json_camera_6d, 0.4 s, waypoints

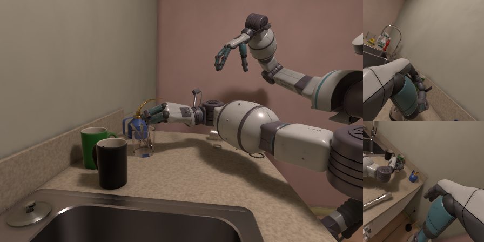R 256 -267 994, -4 97 22, -97 1 -23, 119, tips 21 -14 152, 30 130 154, 6 130 155. L -128 -2 676, -93 27 23, 27 11 96, 0, tips 24 -46 133, 28 -67 136, 9 -55 79. Camera 262, 4 -97 -22
{"right": {"position": [0.256, -0.267, 0.994], "rotation": [0.227, 0.226, -0.947, -0.973, 0.010, -0.231], "gripper": 0.119, "thumb": [0.021, -0.014, 0.152], "index": [0.030, 0.130, 0.154], "middle": [0.006, 0.130, 0.155]}, "left": {"position": [-0.128, -0.002, 0.676], "rotation": [-0.236, -0.955, 0.181, 0.268, 0.115, 0.957], "gripper": 0.000, "thumb": [0.024, -0.046, 0.133], "index": [0.028, -0.067, 0.136], "middle": [0.009, -0.055, 0.079]}}

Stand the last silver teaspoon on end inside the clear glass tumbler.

{"right": {"position": [0.256, -0.267, 0.994], "rotation": [0.227, 0.227, -0.947, -0.973, 0.010, -0.230], "gripper": 0.119, "thumb": [0.021, -0.014, 0.152], "index": [0.030, 0.130, 0.154], "middle": [0.006, 0.130, 0.155]}, "left": {"position": [-0.125, -0.002, 0.676], "rotation": [-0.236, -0.955, 0.181, 0.268, 0.115, 0.957], "gripper": 0.001, "thumb": [0.024, -0.044, 0.133], "index": [0.028, -0.069, 0.136], "middle": [0.009, -0.054, 0.079]}}
